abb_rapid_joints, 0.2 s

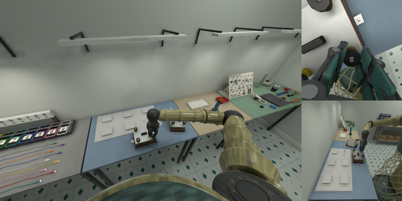R joints 57 55 104 127 68 91 115, 548 -186 110, 0 0 -100, -70 -71 0, 27. Torso joints 721. Base. Camera 131 -28 830, 73 -25 -64, -32 -95 0
MoveAbsJ [57.4,54.7,104.1,127.2,67.5,90.9,114.6], vmax, fine, tool0;
g_MoveTo 26.6;
Set_torso [721.5];
Set_base [0.0,0.0,0.0];

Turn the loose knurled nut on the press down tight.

MoveAbsJ [56.5,54.6,105.4,127.3,67.5,91.6,118.8], vmax, fine, tool0;
g_MoveTo 17.8;
Set_torso [720.3];
